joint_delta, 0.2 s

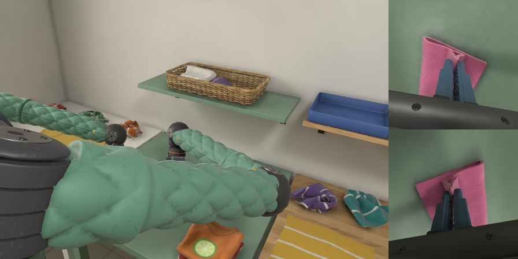R joints 63 25 -84 86 -100 102 116, 718 -55 838, -38 -18 -91, -72 -56 41, 4. L joints 61 46 -89 110 -93 69 7, 595 112 837, -28 -31 -91, 74 53 -41, 4. Torso joints 796. Base. Camera -31 -546 1558, 77 43 -46, 50 -87 3

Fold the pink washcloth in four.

R499494499489502504497496 L497499501493508499491496 B500500500
